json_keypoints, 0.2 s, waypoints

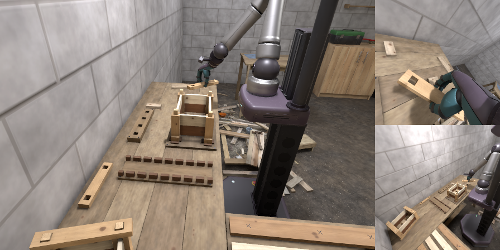R 341 -227 141, -1 0 -100, 61 -79 0, 31, tips 14 23 125, 24 69 126, 6 69 125, -10 42 56, -22 41 51. Base. Camera 326 1038 606, 7 -86 -51, -100 -9 3
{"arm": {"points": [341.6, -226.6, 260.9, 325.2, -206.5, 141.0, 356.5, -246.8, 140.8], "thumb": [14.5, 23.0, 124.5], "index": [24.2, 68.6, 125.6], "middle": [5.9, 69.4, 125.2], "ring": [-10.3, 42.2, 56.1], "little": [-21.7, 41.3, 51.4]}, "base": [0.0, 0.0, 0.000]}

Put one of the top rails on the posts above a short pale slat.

{"arm": {"points": [355.2, -157.1, 296.6, 347.9, -139.9, 176.7, 360.9, -173.9, 176.5], "thumb": [16.8, 40.6, 120.7], "index": [23.0, 58.9, 123.0], "middle": [5.6, 62.6, 123.1], "ring": [-10.5, 42.5, 55.9], "little": [-21.2, 41.3, 51.3]}, "base": [0.0, -0.1, 0.000]}
